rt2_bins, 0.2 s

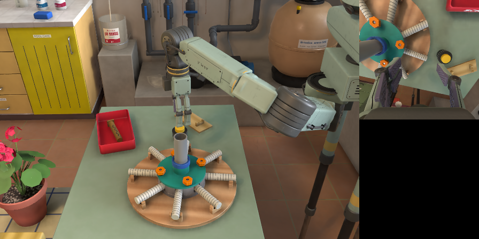R 679 29 181, 0 0 -100, 30 -95 0, 75. Base. Camera 626 929 775, 5 -83 -56, -100 -4 -2

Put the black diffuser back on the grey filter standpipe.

0 130 100 103 128 128 128 96 128 128 128
